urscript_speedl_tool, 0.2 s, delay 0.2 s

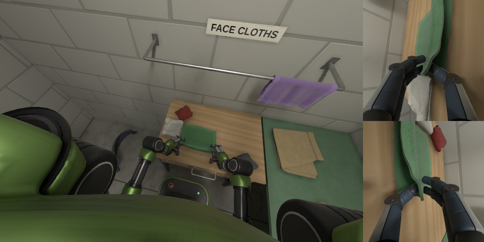R 193 762 251, -25 52 82, 14 -82 56, 0, tips 0 -10 146, 12 6 147, -12 3 146. L 4 764 299, 69 48 54, -14 82 -56, 0, tips 0 9 146, 12 -4 147, -12 -2 147. Base. Head 14 60. Camera 1638, 0 87 50, 100 0 0

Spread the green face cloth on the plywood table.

speedl(in_tool([0.009, -0.085, -0.018, 0.12, -0.01, 0.05]), a=5) # right
rq_move(255) # right
set_thumb([0.000, 0.000, 0.000]) # right
set_index([0.000, 0.000, 0.000]) # right
set_middle([0.000, 0.000, 0.000]) # right
speedl(in_tool([0.011, 0.084, -0.018, -0.12, -0.02, -0.07]), a=5) # left
rq_move(255) # left
set_thumb([0.000, 0.000, 0.000]) # left
set_index([0.000, 0.000, 0.000]) # left
set_middle([0.000, 0.000, 0.000]) # left
set_base([0.000, 0.000, 0.00])
set_head([0.00, 0.00])
